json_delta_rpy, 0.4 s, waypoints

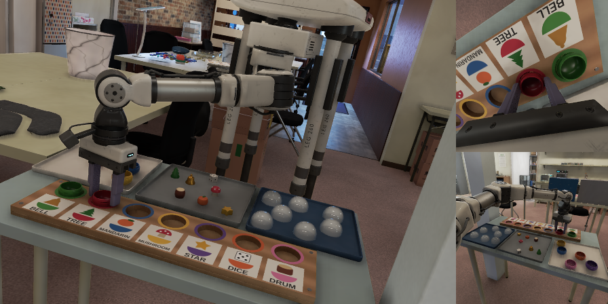R 862 -78 35, 0 0 -100, -1 -100 0, 48. Base. Camera 1405 417 411, -87 -38 -32, -45 88 17

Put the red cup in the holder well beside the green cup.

{"arm": {"position": {"x": -0.1, "y": 0.0, "z": -0.7}, "grip": 0.51}, "base": {"forward": -0.2, "left": 0.1, "turn_left": 0.0}}
